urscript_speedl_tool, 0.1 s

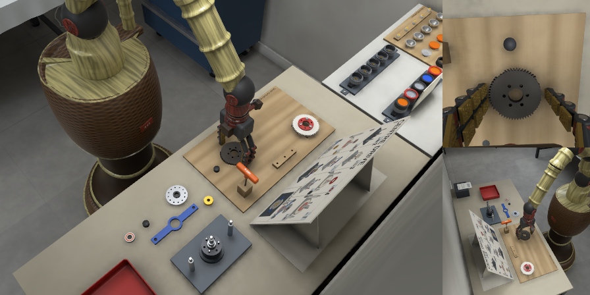R 53 1015 678, -1 100 -1, -69 0 72, 95. Base. Camera 1039, 1 83 56, 100 -1 0

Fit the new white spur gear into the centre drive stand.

speedl(in_tool([0.000, 0.000, 0.000, 0.00, 0.00, 0.00]), a=5)
rq_move(64)
set_base([0.000, 0.000, 0.00])
